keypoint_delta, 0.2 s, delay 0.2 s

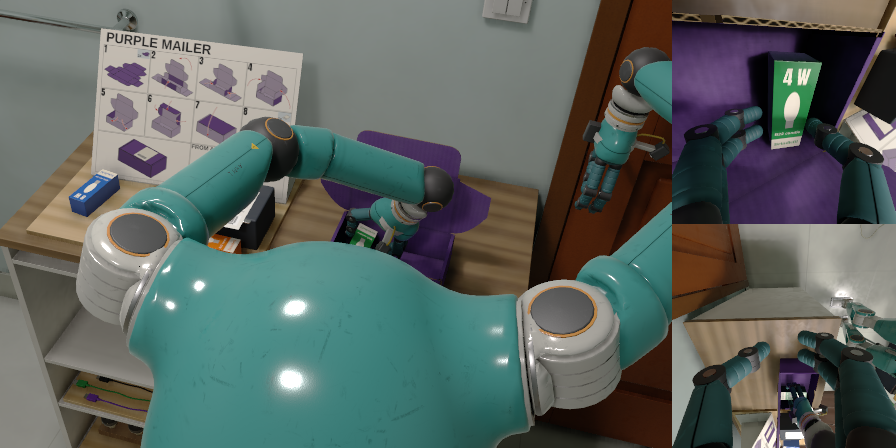R 449 771 1010, -12 99 2, -23 -1 -97, 30, tips 0 -24 145, 12 23 147, -12 23 147. L 93 951 1082, -39 84 38, -83 -50 25, 48, tips 0 33 146, 12 -32 147, -12 -32 146. Base. Camera 995, 2 64 76, 100 -4 0

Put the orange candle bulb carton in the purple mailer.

R500500500499500496501500504t500500500i500500500m500501500 L501493500496497501504502499t500500500i500500500
